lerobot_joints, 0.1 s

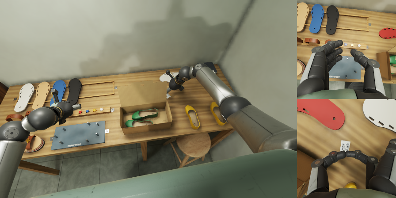R joints 41 22 -29 46 -55 -37 122, 682 -253 863, 29 20 -94, 57 -82 0, 0, tips 0 -10 129, 23 101 130, 0 5 131, -23 98 133. L joints -4 34 -1 118 -47 -57 158, 552 304 1019, 67 -2 -75, -2 -100 1, 20, tips 0 20 145, 23 -18 147, 0 -18 147, -23 -18 147. Torso joints 916. Base. Head -10 56. Camera 125 -11 1630, 55 -10 -83, -17 -99 0
{"right_j1.pos": 41.0, "right_j2.pos": 22.3, "right_j3.pos": -29.3, "right_j4.pos": 45.9, "right_j5.pos": -54.7, "right_j6.pos": -37.2, "right_j7.pos": 121.8, "right_grip.pos": 0, "right_thumb_x.pos": 0.0, "right_thumb_y.pos": -9.5, "right_thumb_z.pos": 129.3, "right_index_x.pos": 23.0, "right_index_y.pos": 101.4, "right_index_z.pos": 130.3, "right_middle_x.pos": 0.0, "right_middle_y.pos": 4.6, "right_middle_z.pos": 131.1, "right_ring_x.pos": -23.0, "right_ring_y.pos": 98.3, "right_ring_z.pos": 133.0, "left_j1.pos": -4.1, "left_j2.pos": 34.3, "left_j3.pos": -0.6, "left_j4.pos": 118.3, "left_j5.pos": -47.3, "left_j6.pos": -57.1, "left_j7.pos": 158.2, "left_grip.pos": 16, "left_thumb_x.pos": 0.0, "left_thumb_y.pos": 19.6, "left_thumb_z.pos": 145.1, "left_index_x.pos": 23.0, "left_index_y.pos": -17.9, "left_index_z.pos": 146.6, "left_middle_x.pos": 0.0, "left_middle_y.pos": -17.9, "left_middle_z.pos": 146.6, "left_ring_x.pos": -23.0, "left_ring_y.pos": -17.9, "left_ring_z.pos": 146.6, "t1.pos": 915.5, "forward.pos": 0.0, "left.pos": 0.0, "turn_left.pos": 0.0, "pan.pos": -9.9, "tilt.pos": 55.9}

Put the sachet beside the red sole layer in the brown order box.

{"right_j1.pos": 38.6, "right_j2.pos": 24.2, "right_j3.pos": -28.1, "right_j4.pos": 49.6, "right_j5.pos": -55.5, "right_j6.pos": -37.7, "right_j7.pos": 123.8, "right_grip.pos": 0, "right_thumb_x.pos": 0.0, "right_thumb_y.pos": -7.4, "right_thumb_z.pos": 127.7, "right_index_x.pos": 23.0, "right_index_y.pos": 97.2, "right_index_z.pos": 134.0, "right_middle_x.pos": 0.0, "right_middle_y.pos": 1.2, "right_middle_z.pos": 129.4, "right_ring_x.pos": -23.0, "right_ring_y.pos": 97.8, "right_ring_z.pos": 133.1, "left_j1.pos": -4.0, "left_j2.pos": 34.3, "left_j3.pos": -0.6, "left_j4.pos": 118.3, "left_j5.pos": -47.2, "left_j6.pos": -57.1, "left_j7.pos": 158.2, "left_grip.pos": 16, "left_thumb_x.pos": 0.0, "left_thumb_y.pos": 19.8, "left_thumb_z.pos": 144.4, "left_index_x.pos": 23.0, "left_index_y.pos": -18.1, "left_index_z.pos": 146.5, "left_middle_x.pos": 0.0, "left_middle_y.pos": -18.1, "left_middle_z.pos": 146.5, "left_ring_x.pos": -23.0, "left_ring_y.pos": -18.1, "left_ring_z.pos": 146.5, "t1.pos": 915.5, "forward.pos": 3.5, "left.pos": -1.8, "turn_left.pos": 1.0, "pan.pos": -9.9, "tilt.pos": 55.9}
